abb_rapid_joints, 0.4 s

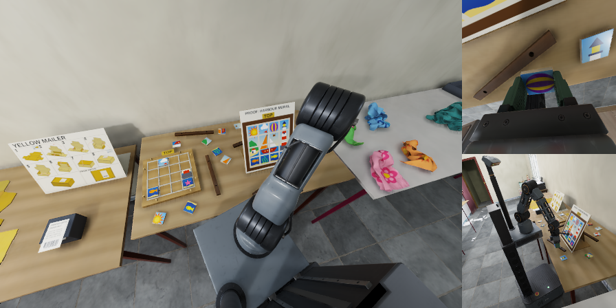R joints 65 30 127 -2 22 -43, 206 -321 67, -1 -1 -100, -36 -93 1, 48. Torso joints 584. Base. Camera 5 131 753, 53 -29 -80, -48 -88 0
MoveAbsJ [65.2,29.9,127.3,-1.9,22.5,-42.7], vmax, fine, tool0;
g_MoveTo 48.4;
Set_torso [583.6];
Set_base [0.0,0.0,0.0];

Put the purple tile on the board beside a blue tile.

MoveAbsJ [44.8,25.0,138.1,-0.7,17.1,-7.7], vmax, fine, tool0;
g_MoveTo 43.4;
Set_base [0.1,0.0,0.0];
